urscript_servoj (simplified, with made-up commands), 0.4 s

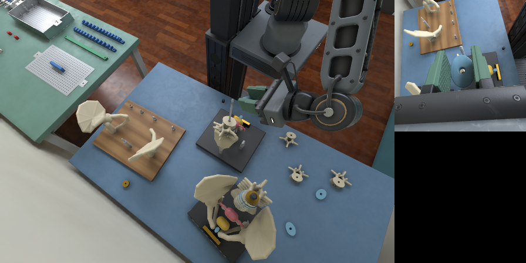R joints 57 25 100 -50 93 -45, 147 -399 434, -87 -6 -50, -7 100 0, 31. Torso joints 582. Base. Camera 248 -677 868, -31 27 -91, 77 63 -7
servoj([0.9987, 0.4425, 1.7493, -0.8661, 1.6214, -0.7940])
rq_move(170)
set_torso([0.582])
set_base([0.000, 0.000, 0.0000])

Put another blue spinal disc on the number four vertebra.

servoj([1.0446, 0.4061, 1.8088, -0.9070, 1.5662, -0.8100])
rq_move(255)
set_base([0.000, 0.000, 0.0002])
